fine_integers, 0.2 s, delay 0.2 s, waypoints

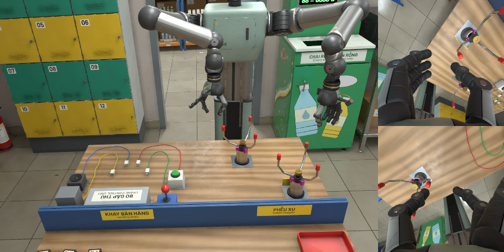R 440 -92 288, 3 -3 -100, -37 -93 2, 45, tips 0 -32 145, 23 103 129, 0 30 147, -23 102 129. L 543 364 300, -1 -1 -100, 62 -78 0, 37, tips 0 28 145, 23 -26 147, 0 -26 146, -23 -26 146. Base. Camera 1760 -17 996, -85 -12 -51, -11 99 -5
43998,-9154,28850,30626,-5849,573,4451,0,-3175,14507,2303,10272,12912,0,3046,14673,-2303,10228,12930,54346,36371,29955,29602,10318,-169,3651,0,2800,14479,2303,-2586,14667,0,-2620,14642,-2303,-2566,14618,0,0,0

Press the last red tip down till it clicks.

49565,-18469,29604,29640,-9797,354,4426,0,-3193,14501,2303,10154,12965,0,3058,14666,-2303,10258,12902,54374,36425,29907,29643,10243,-177,3698,0,2758,14469,2303,-2623,14685,0,-2650,14647,-2303,-2581,14608,29,-69,-4
